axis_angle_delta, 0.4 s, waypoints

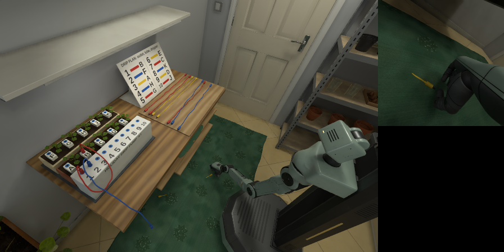R 493 -315 33, 0 0 -100, 87 -50 0, 13, tips 22 34 129, 23 79 131, 8 52 89, -13 48 80. Base. Camera 397 675 1613, 27 -64 -72, -88 -47 9

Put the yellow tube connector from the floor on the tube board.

position: 1.3 2.1 -3.8; rotation: -0.37 -0.14 -0.92 1.2; gripper: 1.3; thumb: 0.0 -0.1 0.0; index: 0.0 0.0 -0.1; middle: 0.0 0.0 0.0; ring: 0.0 0.1 -0.1
base: 0.0 0.0 0.0
